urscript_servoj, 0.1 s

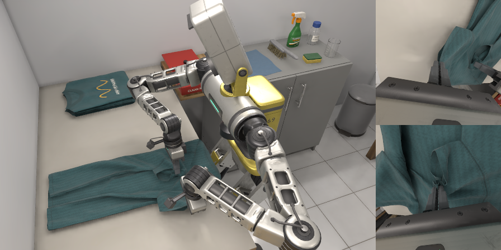R joints 75 20 -90 126 -108 80 105, 272 29 823, 0 26 -97, 0 -97 -26, 4. L joints 75 80 -74 139 -83 80 58, 287 224 881, 0 -26 -97, 0 -97 26, 3. Torso joints 330. Base. Camera 472 742 1748, -24 -69 -68, -94 33 -1
servoj([1.3066, 0.3575, -1.5661, 2.1924, -1.8898, 1.3899, 1.8306]) # right
rq_move(246) # right
servoj([1.3030, 1.4012, -1.2907, 2.4259, -1.4524, 1.3926, 1.0075]) # left
rq_move(249) # left
set_torso([0.330])
set_base([0.000, 0.000, 0.0000])

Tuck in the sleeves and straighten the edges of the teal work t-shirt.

servoj([1.3073, 0.3480, -1.5654, 2.1886, -1.8897, 1.3921, 1.8361]) # right
rq_move(240) # right
servoj([1.3026, 1.4025, -1.2907, 2.4257, -1.4516, 1.3910, 1.0065]) # left
rq_move(255) # left
